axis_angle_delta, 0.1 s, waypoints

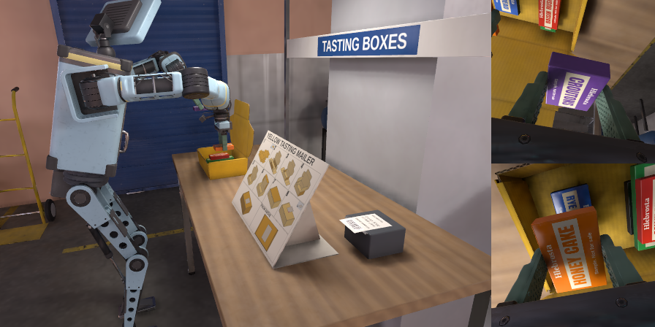R 503 -74 931, 0 0 -100, 1 100 0, 57. L 442 120 1094, 48 0 -88, 0 100 0, 53. Base. Camera 178 -1508 1326, 27 91 -31, 95 -30 -4

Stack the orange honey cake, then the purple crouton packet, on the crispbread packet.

right position: 0.7 0.6 -8.2; rotation: 0.42 -0.89 0.18 0.3; gripper: 4.6
left position: 0.0 0.0 0.0; gripper: 4.5
base: 0.0 0.0 0.0
